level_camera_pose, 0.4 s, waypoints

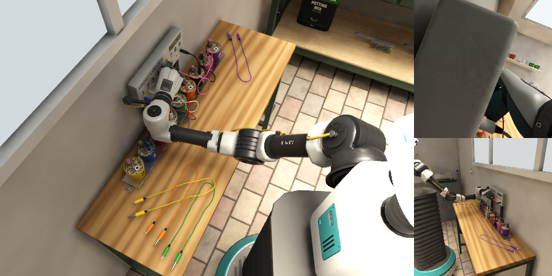R -143 869 772, 0 64 77, 33 -73 60, 0, tips 15 36 106, 18 57 109, 6 45 63, -11 43 55, -22 42 51. Base. Camera 1064, -1 86 51, 100 1 0
R464717443500564577533427560000t500500500i500500500m500500500r500500500l500500500 B500500500

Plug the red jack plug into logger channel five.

R464717442500564577532427560013t502491501i499510499m500499506r500498504l500499504
